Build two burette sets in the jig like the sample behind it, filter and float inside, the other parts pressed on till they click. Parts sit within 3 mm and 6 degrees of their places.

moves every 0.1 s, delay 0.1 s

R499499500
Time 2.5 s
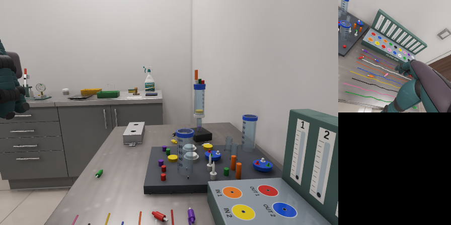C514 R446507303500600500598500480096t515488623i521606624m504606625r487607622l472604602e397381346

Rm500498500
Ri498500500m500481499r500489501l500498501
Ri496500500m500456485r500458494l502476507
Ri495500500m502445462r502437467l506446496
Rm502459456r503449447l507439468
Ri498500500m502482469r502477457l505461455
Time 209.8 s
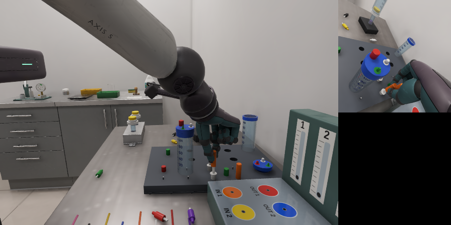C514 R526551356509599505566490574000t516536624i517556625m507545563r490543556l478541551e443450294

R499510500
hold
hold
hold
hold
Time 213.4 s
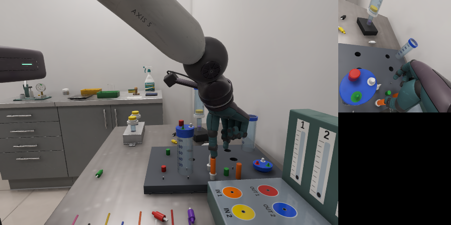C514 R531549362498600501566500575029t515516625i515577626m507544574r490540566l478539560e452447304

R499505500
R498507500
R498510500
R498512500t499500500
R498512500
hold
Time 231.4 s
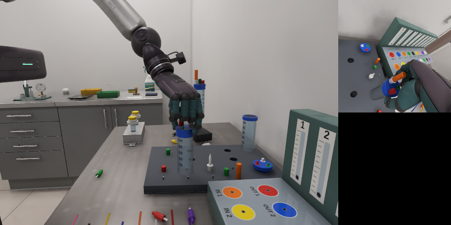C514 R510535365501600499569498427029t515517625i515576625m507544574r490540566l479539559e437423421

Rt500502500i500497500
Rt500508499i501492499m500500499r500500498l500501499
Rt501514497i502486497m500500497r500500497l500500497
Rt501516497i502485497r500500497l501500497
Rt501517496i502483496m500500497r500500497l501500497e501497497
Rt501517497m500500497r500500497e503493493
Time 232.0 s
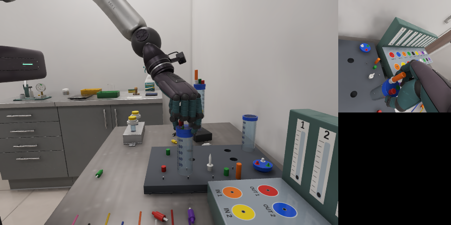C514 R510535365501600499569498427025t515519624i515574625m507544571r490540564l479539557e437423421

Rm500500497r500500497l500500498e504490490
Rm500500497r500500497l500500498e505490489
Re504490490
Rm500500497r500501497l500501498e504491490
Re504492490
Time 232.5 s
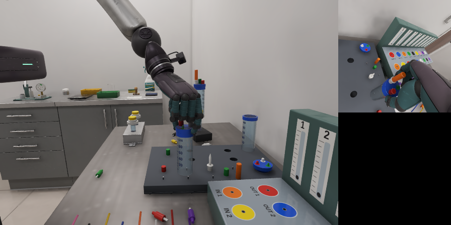C514 R510535365501600498569498427025t515519624i515573625m507544567r490540560l479539554e438420418

Rm500500497l500501498e504492490
Rm500501498r499501498e504492490
Re505492489
Re505491488
Rm500500499r500502499l500501499e505491487
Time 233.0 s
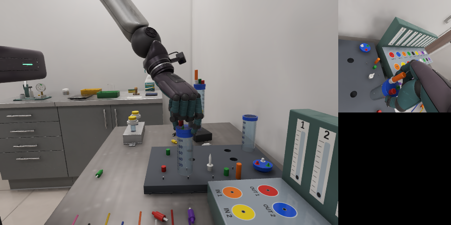C514 R510535365501600498569498427025t515519624i515573625m507545563r490541557l478541551e440417413

Re505491486
R499497500e504489486
R498490500e500485486
R496481504e492479488
R490471513e481472491
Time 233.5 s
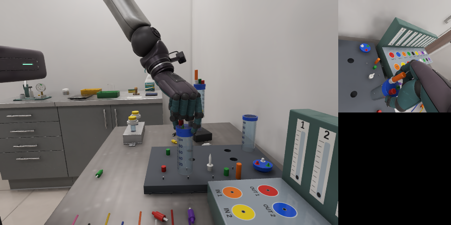C514 R510535365501600499569498427025t515519624i515573625m507545562r490543556l478542550e442413408

R483465524500501499500e470467495
R474463535e462466501
R468466544500501500500e457468504
R465470550
R463475552500501501500
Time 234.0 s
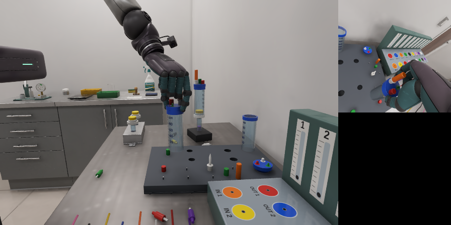C514 R503522375502600498568498427025t515519624i515573625m507545562r490543556l478542550e430400407

R462478554
R461481554500501500500
R461483555501502500500
R461485556
R460488556
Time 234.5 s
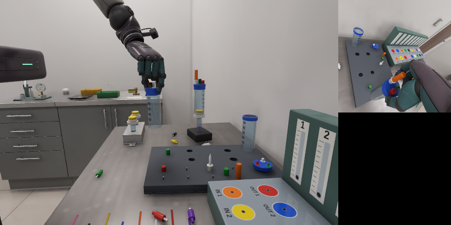C514 R488513396502600498567498426025t515519624i515573625m507545562r490543556l478542550e413392409

R460490556
R461493554500501500500t502517497i501484497
R464496550
R469499544500501501500e490503507
R475503535e496505507
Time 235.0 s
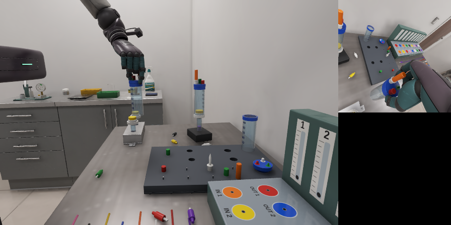C514 R472510419502600499566498425025t516519624i515574625m507545562r490543556l478542550e401391411

R482507526e500506508
R488508516e500507509
R493506508500500500500e500505506
hold
hold
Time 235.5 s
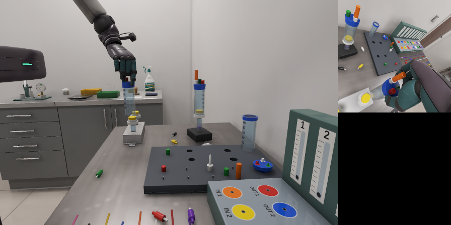C514 R465512429501600498565498424025t516519624i514574625m507545562r490543556l478542550e400392414

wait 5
R500499499
hold
hold
hold
R500500507
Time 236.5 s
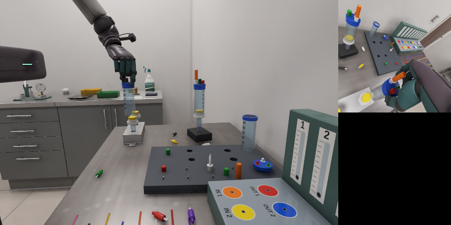C514 R465512429501600499565498424025t516519624i514574625m507545562r490543556l478542550e400393414

R500502513501499499500t500516497
R501505517
R500507516501498499500
R500508511
R499509505
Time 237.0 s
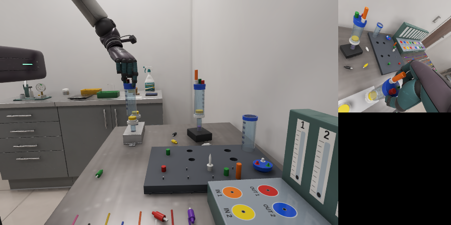C514 R465514435502600499566498425025t515519624i514574625m507545562r490543556l478542550e400395417

R500509502
R500509500
R500511499
R499512499
R499509499
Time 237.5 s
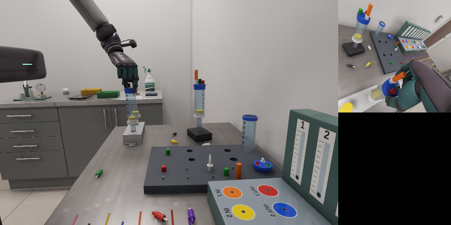C514 R466518436502600500567498426025t515519624i514574625m507545562r490543556l478542550e400398420

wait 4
Rt500508499i501491499
Rt501500500i500499500
Rt500498500i500502500
Rt500496500i500504500
Rt500493500i501508500m500499503r500499502l500499501
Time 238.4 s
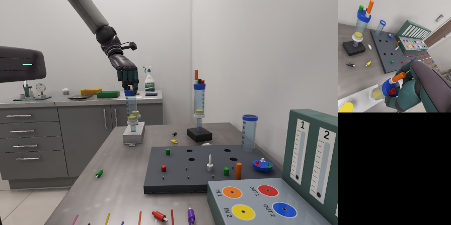C514 R465520436502600500567498426028t515517625i514575626m507545562r490543556l478542550e401399421

Rm500499507r500496503l500499503
Rt500497500m500498507r500499505l501498506
Ri500501500m500500506r500499504
R499496499m499500505r500501505l500500502
R499489499r500499505l500500502
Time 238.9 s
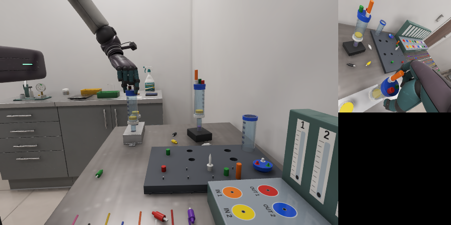C514 R465520436502600500567498426037t515511625i515583626m507543570r490541561l479539556e401399421

R499483499m500500503
R499480499r500500502
R500482499500497500500r500500501l500500502
R500486499500492500500
R500490499500486500500
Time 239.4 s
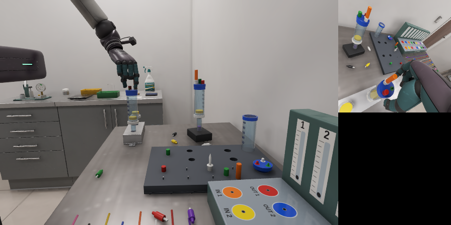C514 R465514436502600500567498426037t515511625i515583626m506543574r490540566l478539558e400396418

R499492499500482500500l501500501
R499493499500479499500
R499493499500478499500
R499493499500477499500
R500493499500477500500
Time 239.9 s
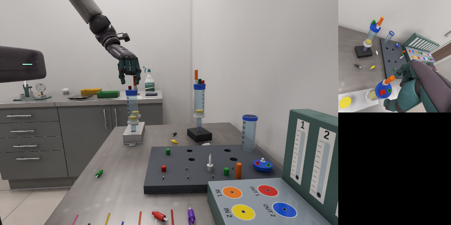C514 R466511436503600500583498444037t515511625i515583626m506543574r490540566l479539560e397391413

R501494498500477500500t500505500i500495500
R503496499500477500500
R504497499501477499500t500499500i500499500
R505498499501477499500t500505499i500495499m500500499r500500499l500500499
R505499499501477500500t500499500i500499500m500501500r499500500l500499500
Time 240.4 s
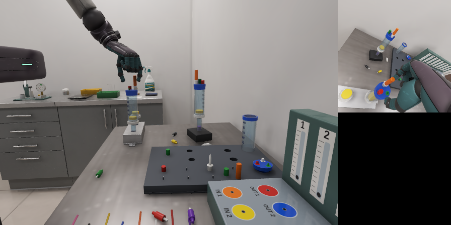C514 R467509436503600501596498473031t515515625i515579626m506543574r490540566l479539560e395387408

R505500499500477500500t500506499i501493499m500500499r500500499l500500499
R506501499500480500500t499500500i500501500m500500501r500500501l500500501
R505503499500485500500
R504503499500491500500t500498500
hold
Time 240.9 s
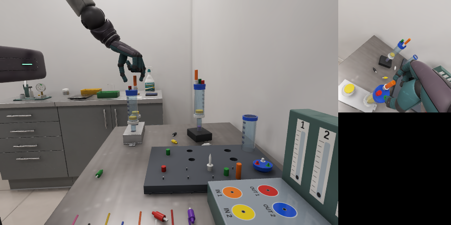C514 R469510436502600502600498503028t515517624i515576625m506543574r490540566l479539560e394387408

hold
hold
hold
R506501501499499500500
R511503503498499501500
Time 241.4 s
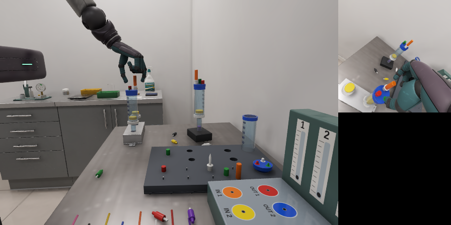C514 R470510436502600502600498506029t515516624i515577625m506543575r490540567l479539560e393388409

R513505504498499501500
R511507504498499501500
R506509502
R503509501
R500510499
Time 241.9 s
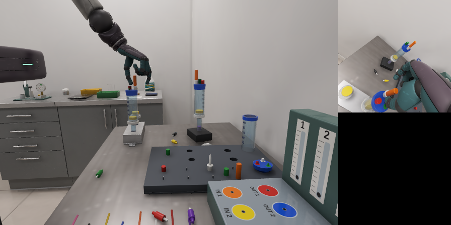C514 R474513438501600499600499508029t515516624i515577625m506543575r490540567l479539560e399389410

R499509499
R499509499
R499509498
R498507497501500500500
R497504495502500499500
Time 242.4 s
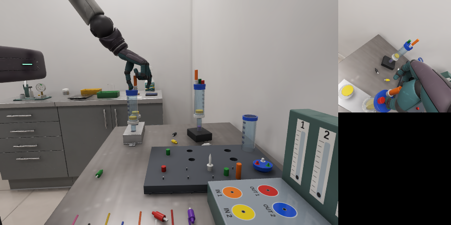C514 R474517438501600499600499508029t515516624i515577625m506543575r490540567l479539560e398393415

R496502493502500499500
R496502493503500498500t500500501
hold
Rt499500501
hold
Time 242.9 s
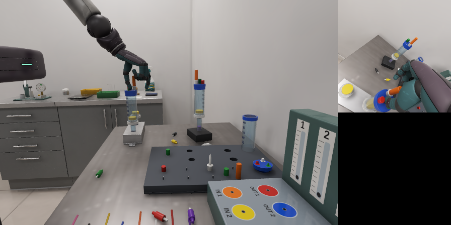C514 R473517436502600503600498508029t516516624i515577625m506543575r490540567l479539560e392396419

hold
R500502499
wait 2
R499506499
R500510499
R499514499
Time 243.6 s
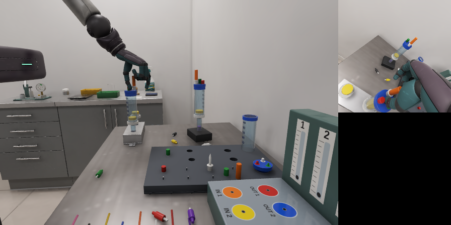C514 R473517436502600503600498508029t515516624i515577625m506543575r490540567l479539560e391396420

R500516500
R499516500
Rt498498501
R499511499t498496501
R498507499
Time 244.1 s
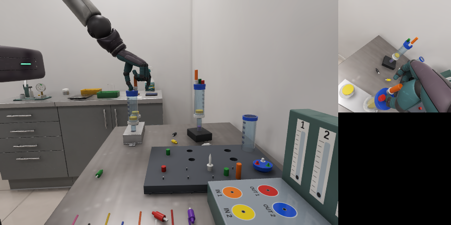C514 R473517436501600504600498508026t516519623i515577625m506543575r490540567l479539560e392397421

R498504498t498494501
R499502498t498494501
R499501498t498495501
Rt498498501
R499501499t499500501
